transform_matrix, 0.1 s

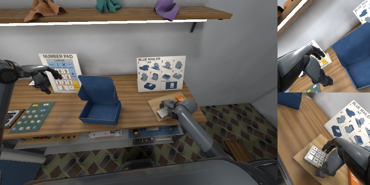R 456 -243 900, 2 0 -100, 93 38 1, 69, tips 17 3 124, 27 88 125, 6 88 125, -13 41 59. L 498 382 1199, 7 1 -100, -100 6 -7, 78, tips 16 0 124, 28 -94 125, 6 -94 125, -13 -40 67. Base. Head -6 49. Camera 127 -8 1518, 65 -6 -76, -10 -100 0
right matrix: -0.377 0.926 0.015 0.456 0.926 0.377 -0.003 -0.243 -0.008 0.013 -1.000 0.900; gripper: 0.069; thumb: 0.017 0.003 0.124; index: 0.027 0.088 0.125; middle: 0.006 0.088 0.125; ring: -0.013 0.041 0.059
left matrix: -0.055 -0.996 0.073 0.498 -0.998 0.056 0.006 0.382 -0.011 -0.073 -0.997 1.199; gripper: 0.078; thumb: 0.016 0.000 0.124; index: 0.028 -0.094 0.125; middle: 0.006 -0.094 0.125; ring: -0.013 -0.040 0.067
base: 0.000 0.000 0.000
head: -0.100 0.862

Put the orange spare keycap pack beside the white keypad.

right matrix: -0.377 0.926 0.015 0.456 0.926 0.377 -0.002 -0.243 -0.008 0.013 -1.000 0.900; gripper: 0.075; thumb: 0.017 0.001 0.124; index: 0.028 0.092 0.125; middle: 0.006 0.092 0.125; ring: -0.013 0.040 0.065
left thumb: 0.017 0.000 0.123
head: -0.102 0.862
